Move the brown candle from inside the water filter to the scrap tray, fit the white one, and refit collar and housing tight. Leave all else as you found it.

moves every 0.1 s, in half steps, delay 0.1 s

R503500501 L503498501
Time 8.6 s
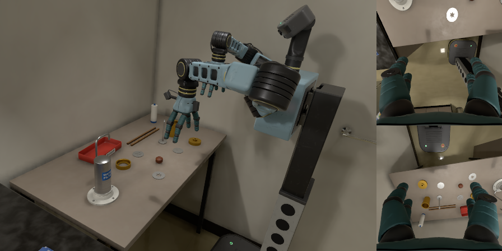C524 R536573518500600500444500417112t519434631i519566631m481566631r481434631e580536579 L506593443500600500556500583112t519566631i519434631m481434631r481566631e554531384

B502501503
B506503511
B512507523
R500500500 B518511535
B523515545
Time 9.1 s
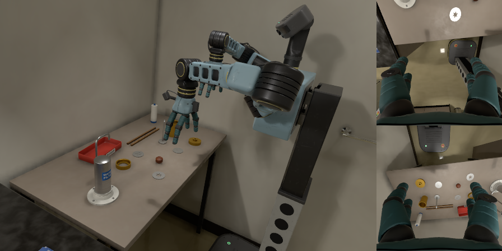C524 R532573515500600500448500415112t519434631i519566631m481566631r481434631e574536577 L505592439500600500552500586112t519566631i519434631m481434631r481566631e554531383

B528518554
B532521563
B536524571
B539526576
B541527580
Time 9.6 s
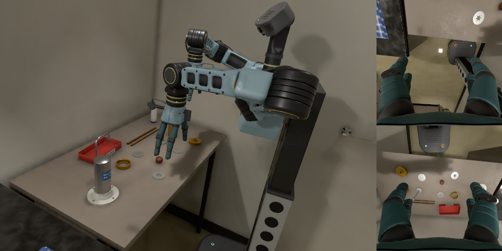C524 R508573495500600500468500405112t519434631i519566631m481566631r481434631e539536566 L498592415500600500532500595112t519566631i519434631m481434631r481566631e559531371

B541528582
B541529583
B541528582
B540527579
B537525574
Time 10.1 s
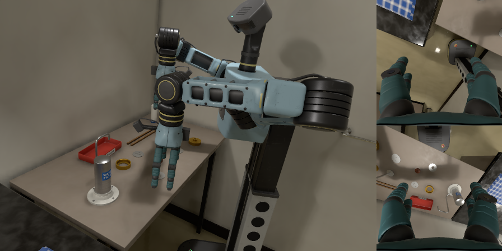C524 R484573460500600500497500400112t519434631i519566631m481566631r481434631e493536538 L498593381500600500503500600112t519566631i519434631m481434631r481566631e569530357

B534523568
L505498504 B531520560
B527516551
B521513541
B515510531
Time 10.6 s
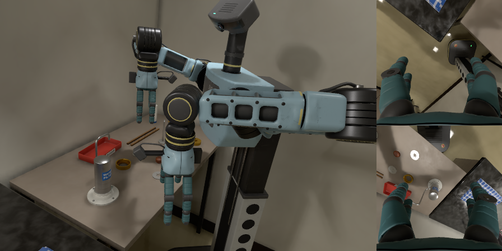C524 R473573431500600501519500402112t519434631i519566631m481566631r481434631e464536507 L504593356500600500481500598112t519566631i519434631m481434631r481566631e580530349

B509506519
hold
hold
hold
hold
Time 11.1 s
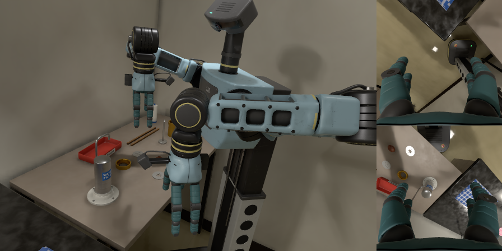C524 R473573425500600500523500403112t519434631i519566631m481566631r481434631e457536498 L507592352500600500477500597112t519566631i519434631m481434631r481566631e583530347

hold
hold
hold
hold
hold
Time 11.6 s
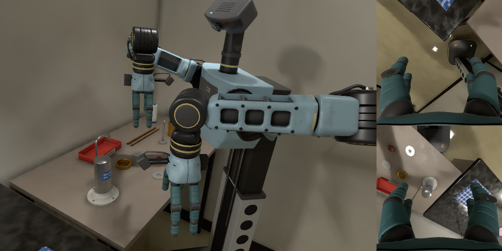C524 R472573424500600500523500403112t519434631i519566631m481566631r481434631e458536498 L507593351500600500477500597112t519566631i519434631m481434631r481566631e583531347

hold
hold
hold
R502506515500492500500t500507500i500493500m500493500r500507500 L498518508500510500500t500493500i500507500m500507500r500493500
R499514530500482500500t500512500i500488500m500488500r500512500 L493540513500520500500t500488500i500512500m500512500r500488500
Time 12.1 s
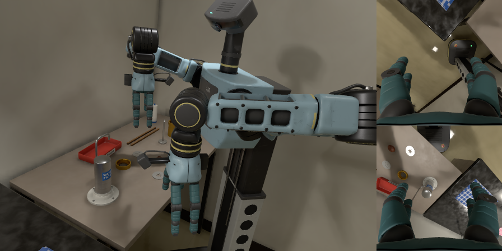C524 R472573425500600500523500403112t519434631i519566631m481566631r481434631e458536498 L507593351500600500477500597112t519566631i519434631m481434631r481566631e583531347

R497526548500472500500t500511500 L486566524500530500500t500488500i500512500m500512500r500488500
R495532560500464500500t500511499i500489499m500489499r500511499 L478580530500538500500t500489500i500511500m500511500r500489500
R494538567500458500500t500511500i500489500m500489500r500511500 L468584541500544500500t500489500i500511500m500511500r500489500
R493538570500456500500t500511500i500489500m500489500r500511500 L461578549499546503500t500489500i500511500m500511500r500489500
R493540570500456500500t500512500i500488500m500488500r500512500 L450558562499546503500t500490500i500511500m500511500r500489500
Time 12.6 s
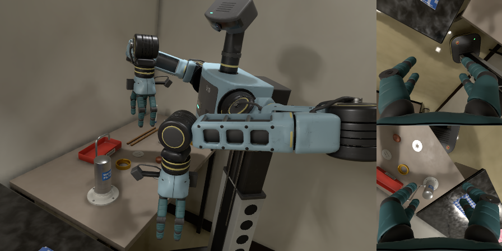C524 R471580437500600500548500412077t519455631i519547631m481547631r481453631e454542509 L501609358501600500505500600076t519545631i519453631m481453631r481547631e573537339

R495538569500456500500t500512500i500489500m500489500r500511500 L442534573499546503500t500496500r500493500
R496540571502456499500t500511500i500489500m500489500r500511500 L435508582501546502500t500480497i500530495m500530495r500470495
R494540572502456499500t500505500i500495500m500495500r500505500 L434490583501546502500t500495500i500507500m500507500r500493500
R493540570502456499500t500503500i500495500m500495500r500505500e504524569 L431478582501546502500t500502500i500497500m500497500r500502500
R493538570500456500500t500504499i500495499m500495499r500505499e508524571 L433474581498546501500i500488501m500488501r500512501e364630514
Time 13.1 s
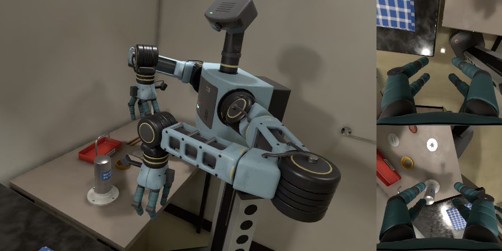C524 R470588450500600500572500430052t519467631i519535631m481535631r481465631e453548521 L489613372500600501535499594044t519532631i519472630m481472630r481529630e557558332

R495538569500456500500t500514497i500479496m500479496r500521496 L434472583498546501500e361592527
R494540572501456502500t500506499i500492499m500492499r500508499 L434472583498546501500e364550534
R496540571503456501500t500496501i500502501m500502501r500498501 L433472585500548500500e373516534
R496540571503456501500 L432474583500548500500e381492536
R495538569502458499500i500507501m500507501r500493501 L434478583501548502500e390478541
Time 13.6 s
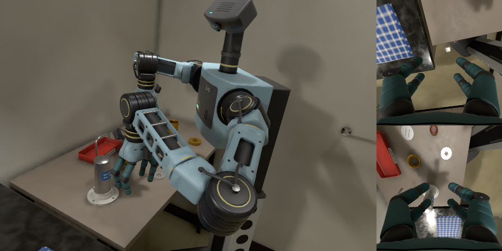C524 R469597464500600500590500457038t519472631i519527631m481527631r481473631e456554537 L475607389501600500565499576062t519539631i519461631m481461631r481539631e529576337

R496536566500460500500 L433482581501546502500e400468542
R495532557500464500500 L433486581501546502500e408460544
R497526545500470500500 L434488583501546502500e410450552
R499514528 L433490581501546502500e418450555
L433494581501546502500e426460560
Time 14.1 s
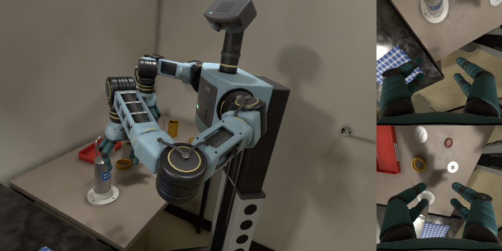C524 R468604477500600499599500483047t519468631i519531631m481531631r481469631e463558551 L460604407501600499587499550062t519539631i519461631m481461631r481539631e506569347

L432500579502546503500e430476568
R502500499 L432506579502546503500e436490574
L433512581504546503500e441494579
L434520580503546501500e447502582
L439534575503546501500e453502581
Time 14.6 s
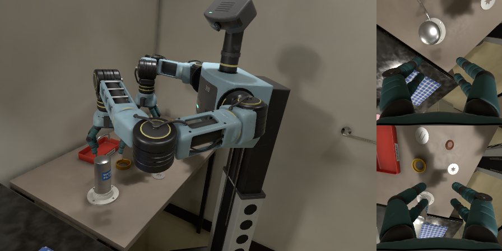C524 R467604477500600500599500484047t519468631i519531631m481531631r481469631e464559553 L446604424501600499598499518062t519539631i519461631m481461631r481539631e491564362

L445544565501544502500e466512571
L461552545502538503500
L480552525502530503500
L493538508504518503500
L501520502
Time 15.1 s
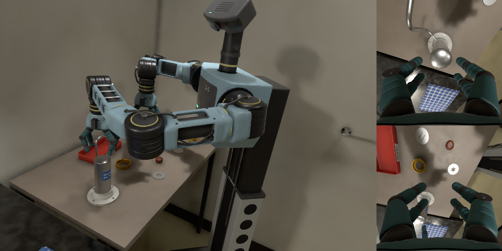C524 R467604478500600500599500484047t519468631i519531631m481531631r481469631e464559553 L436614435500600499599499489062t519539631i519461631m481461631r481539631e484565376

hold
hold
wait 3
R503498498 L503498498
L505498497
hold
